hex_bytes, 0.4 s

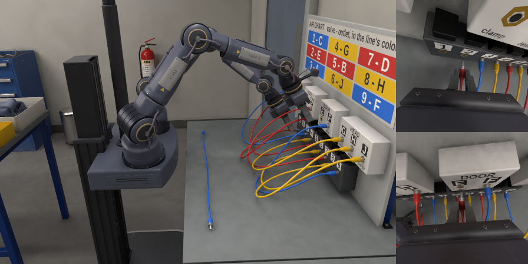R 390 435 1097, 50 87 1, 2 0 -100, 14. L 388 557 1280, 51 83 -23, 2 -28 -96, 14. Base. Camera 639, -1 40 92, 100 3 0

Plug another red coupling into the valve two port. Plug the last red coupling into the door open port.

83C8088317FF81B7FFFFF83780881C7ED81381EFFF800800800
